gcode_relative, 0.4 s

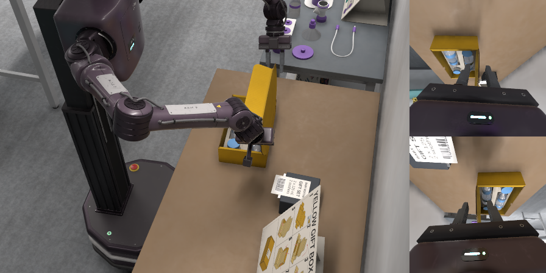R 574 -180 185, 11 53 -84, -99 1 -12, 44. L 578 173 184, 10 -53 -84, 99 -1 12, 35. Base. Camera 702 -1285 1456, -18 64 -74, 98 21 -6

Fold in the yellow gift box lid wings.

T1 G91 G1 X0.8 Y-0.2 Z-0.9 A0.2 B-0.2 C0.0 S37.5
T2 G91 G1 X-0.1 Y0.3 Z0.3 A0.3 B-0.1 C0.0 S28.8
